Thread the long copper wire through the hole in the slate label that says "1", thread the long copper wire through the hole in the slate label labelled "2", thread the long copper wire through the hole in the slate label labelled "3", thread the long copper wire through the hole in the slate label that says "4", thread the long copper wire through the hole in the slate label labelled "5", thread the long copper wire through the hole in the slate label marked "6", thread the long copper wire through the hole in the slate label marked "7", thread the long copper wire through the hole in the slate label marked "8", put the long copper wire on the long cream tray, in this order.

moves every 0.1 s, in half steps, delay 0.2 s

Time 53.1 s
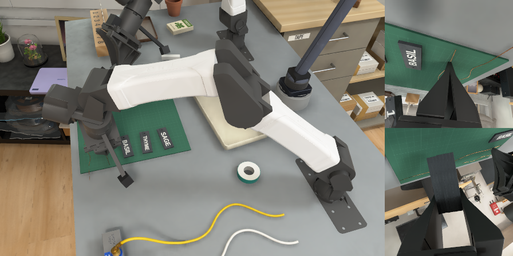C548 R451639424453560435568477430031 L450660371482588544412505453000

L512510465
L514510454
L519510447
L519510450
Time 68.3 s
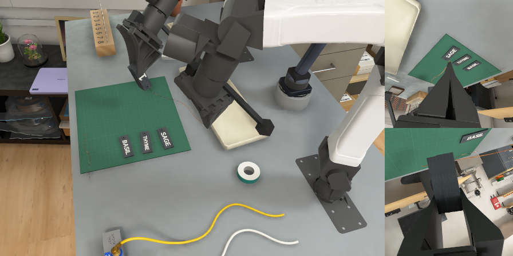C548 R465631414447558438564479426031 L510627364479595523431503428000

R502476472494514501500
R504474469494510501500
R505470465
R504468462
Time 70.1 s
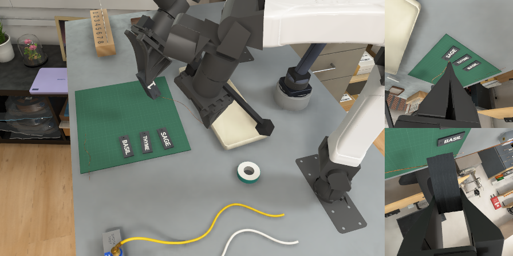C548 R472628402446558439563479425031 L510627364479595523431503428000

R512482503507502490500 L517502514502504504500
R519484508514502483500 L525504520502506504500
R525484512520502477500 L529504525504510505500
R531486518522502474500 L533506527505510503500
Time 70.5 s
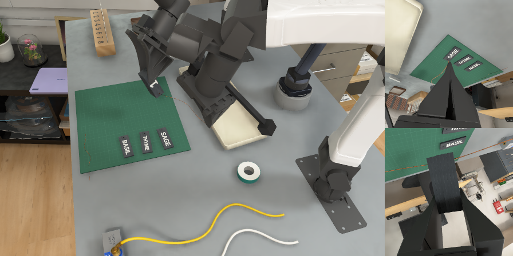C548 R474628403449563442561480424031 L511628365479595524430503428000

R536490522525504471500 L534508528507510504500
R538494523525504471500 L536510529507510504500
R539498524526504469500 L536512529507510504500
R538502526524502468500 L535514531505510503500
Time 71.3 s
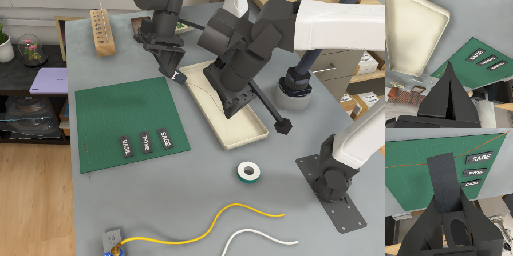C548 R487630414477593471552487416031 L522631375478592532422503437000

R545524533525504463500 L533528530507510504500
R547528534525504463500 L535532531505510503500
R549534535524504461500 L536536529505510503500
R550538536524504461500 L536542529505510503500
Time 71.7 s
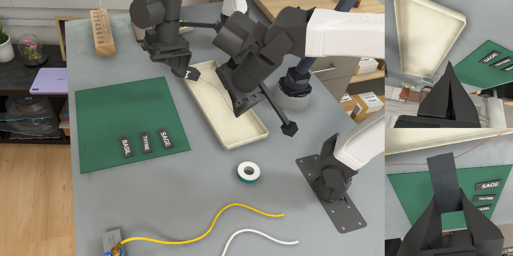C548 R495635420496599487548490413031 L528635379477590536418503442000

R552542537522504460500 L533546527507508504500
R552544537523504462500 L531546526505508503500
R547542534519504465500 L528546523505508503500
R541538528517504468500 L523540520503508502500
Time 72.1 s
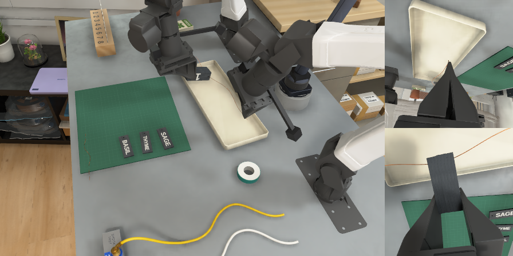C548 R503642426518598501545493411031 L534641385478589541415503447000

R535530523513504473500 L519536515503506502500
R528522519511502481500 L512526511
R522512515507502486500 L509518508502502501500
R515504510
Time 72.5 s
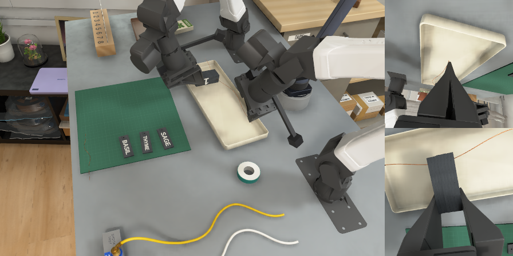C548 R509649431535593510542494410031 L538648388479587544413503451000

hold
hold
hold
hold
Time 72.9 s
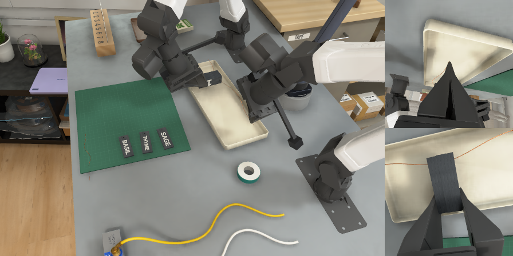C548 R511651432538592513542495409031 L539650389479587545412504452000

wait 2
R504504505 L501512498
R504512505 L499522497
R502516504502500497500 L501528498
R502518504 L498528499
R501518506 L498528499
R504518505 L499530497498500499500
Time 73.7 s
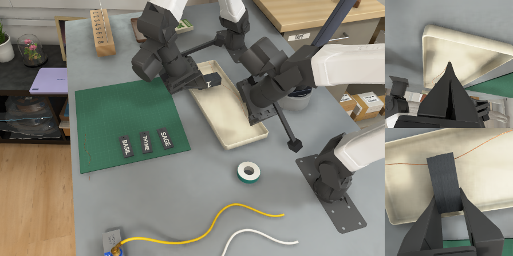C548 R511654432538591513542495409031 L539653389479587545412504452000

R506518506 L499528497
R506516506 L501526498
R504510508
hold
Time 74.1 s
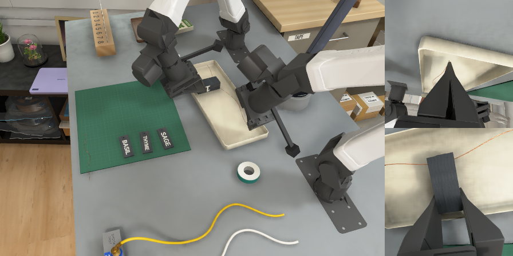C548 R510658432538592513542495409031 L539658389479587544412504452000

L498504499
hold
hold
R504510508504500498515 L501504498500500500516
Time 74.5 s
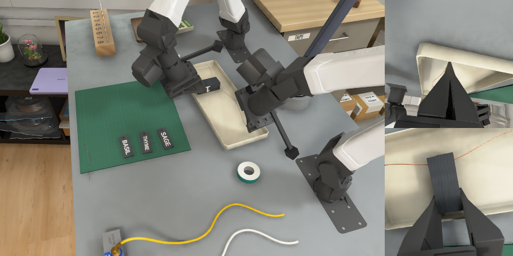C548 R510658432538591513542495409031 L539659389479587545412504452000

hold
hold
hold
R503506507 L498498499
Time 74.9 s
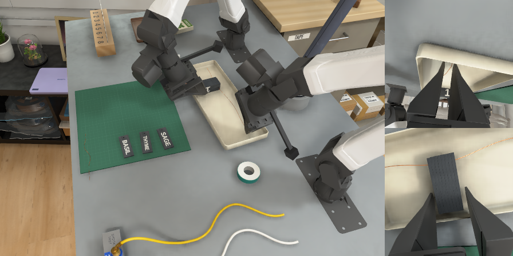C548 R510658432539591513542495409046 L539659389479587545412504452016

R503490507501500503500 L498484499
R502470508497500508500 L499466497
R494444516492500519500 L497444493
R487426523488496528500 L498428489
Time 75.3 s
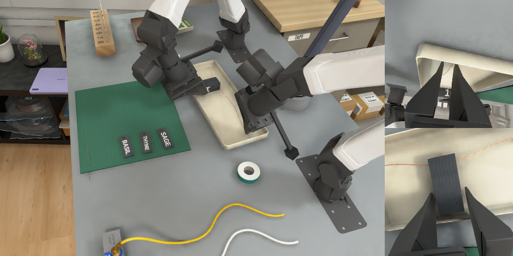C548 R510658433539591513542496409046 L539659389479587544412504452016

R483422537484492535500 L501424477
R479426546483490539500 L505426467502500501500
R480432554483488539500 L506432458
R478434555482488541500 L505436453
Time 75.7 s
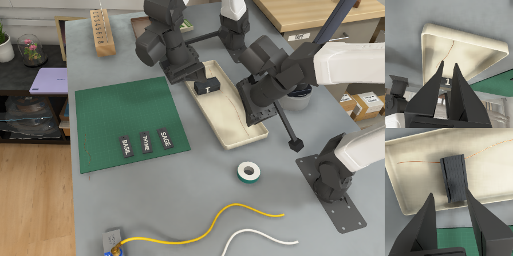C548 R509647436525597508544496410046 L539649387479587544412504452016

R478440550484488538500 L506438451
R480448544486488532500 L506440451
R485460536489490524500 L506450458502500501500
R489472527493494517500 L506460470
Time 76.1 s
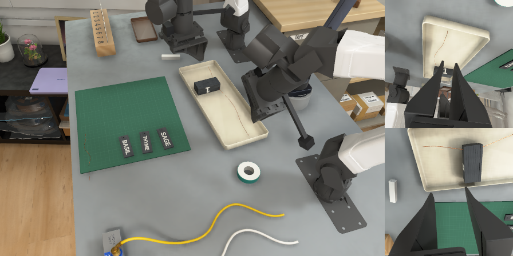C548 R505637443504600499550497414046 L540640380479587544412504452016

R494484516495496511500 L505476482
hold
R498498506
hold
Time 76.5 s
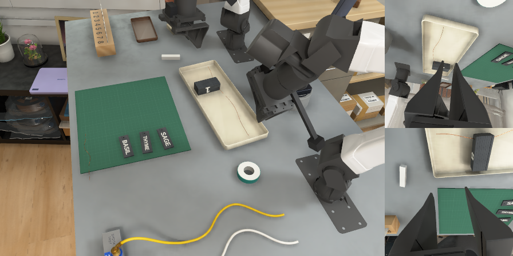C548 R503630449490599492555499417046 L541632373479587545412504452016

hold
hold
hold
hold
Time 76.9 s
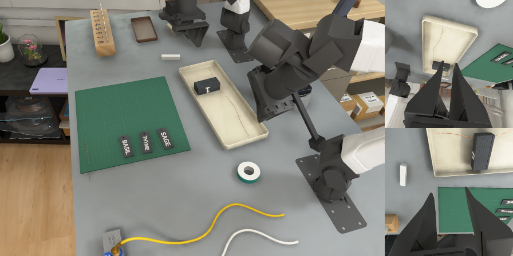C548 R503630449490599492556499417046 L541631373479587545412504452016

hold
hold
hold
hold
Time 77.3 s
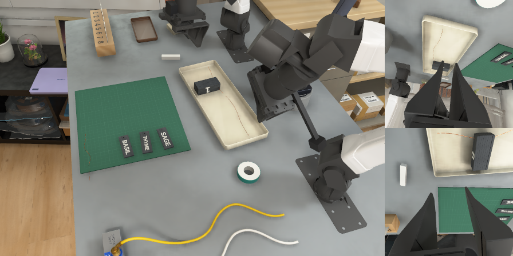C548 R503630449490599492556499417046 L541631373479587545412504452016

done
